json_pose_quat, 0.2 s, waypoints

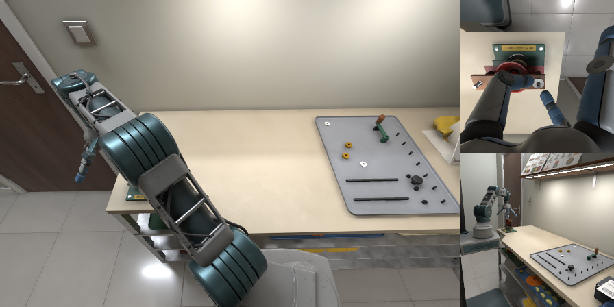R 462 491 170, 0 0 -100, 73 69 0, 24, tips 0 -22 157, 124 0 138, 0 21 158, -124 0 138. Base. Head -3 52. Camera 16 160 734, 62 -3 -78, -5 -100 0
{"arm": {"position": [0.462, 0.491, 0.170], "rotation": [0.002, -0.396, -0.918, 0.000], "gripper": 0.024, "thumb": [0.000, -0.022, 0.157], "index": [0.124, 0.000, 0.138], "middle": [0.000, 0.021, 0.158], "ring": [-0.124, 0.000, 0.138]}, "base": [0.000, 0.000, 0.000], "head": [-0.050, 0.899]}

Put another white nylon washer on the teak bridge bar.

{"arm": {"position": [0.463, 0.480, 0.203], "gripper": 0.032, "thumb": [0.000, -0.026, 0.157], "middle": [0.000, 0.025, 0.158]}, "head": [-0.037, 0.901]}
